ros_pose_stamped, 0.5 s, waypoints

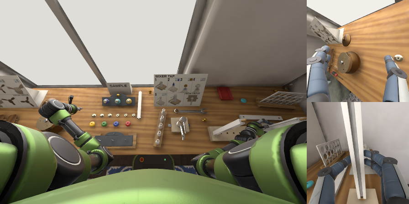R 344 -777 203, 7 -100 0, -100 -7 0, 22, tips 0 -20 144, 12 19 146, -12 19 146. L 482 589 225, 46 63 -63, 7 -73 -68, 126, tips 0 75 145, 12 -74 147, -12 -74 147. Base. Head 0 60. Camera 150 0 910, 47 0 -88, 0 -100 0
right_pose: {position: {x: 0.3436, y: -0.7765, z: 0.2028}, orientation: {x: 0.516, y: -0.481, z: 0.520, w: 0.481}}
right_gripper: {position: 0.0218}
right_thumb: {thumb_x: 0.0000, thumb_y: -0.0195, thumb_z: 0.1441}
right_index: {index_x: 0.0115, index_y: 0.0194, index_z: 0.1462}
right_middle: {middle_x: -0.0115, middle_y: 0.0194, middle_z: 0.1460}
left_pose: {position: {x: 0.4819, y: 0.5893, z: 0.2254}, orientation: {x: -0.902, y: 0.054, z: -0.231, w: 0.361}}
left_gripper: {position: 0.1261}
left_thumb: {thumb_x: 0.0000, thumb_y: 0.0752, thumb_z: 0.1454}
left_index: {index_x: 0.0115, index_y: -0.0741, index_z: 0.1465}
left_middle: {middle_x: -0.0115, middle_y: -0.0741, middle_z: 0.1465}
base: {forward: 0.0000, left: 0.0000, turn_left: 0.000}
head: {pan: 0.002, tilt: 1.048}

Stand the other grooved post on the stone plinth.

right_pose: {position: {x: 0.3436, y: -0.7763, z: 0.1893}, orientation: {x: 0.516, y: -0.481, z: 0.520, w: 0.481}}
right_gripper: {position: 0.0069}
right_thumb: {thumb_x: 0.0000, thumb_y: 0.0037, thumb_z: 0.1341}
right_index: {index_x: 0.0115, index_y: -0.0034, index_z: 0.1364}
right_middle: {middle_x: -0.0115, middle_y: -0.0023, middle_z: 0.1363}
left_pose: {position: {x: 0.4818, y: 0.5892, z: 0.2255}, orientation: {x: -0.902, y: 0.054, z: -0.231, w: 0.361}}
